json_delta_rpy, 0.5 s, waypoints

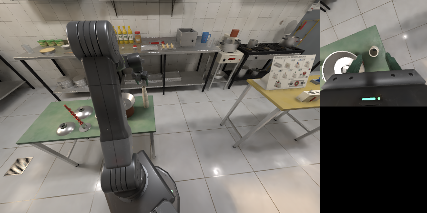R 545 -381 999, 21 -24 -95, -75 -66 0, 66. Base. Camera -106 -50 1484, 54 -42 -72, -61 -79 0

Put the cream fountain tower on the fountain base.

{"arm": {"position": {"x": 8.0, "y": -9.8, "z": -57.5}, "rotation": {"roll": -0.2, "pitch": -0.1, "yaw": 0.0}, "grip": 0.45}, "base": {"forward": 0.2, "left": 0.2, "turn_left": 0.0}}
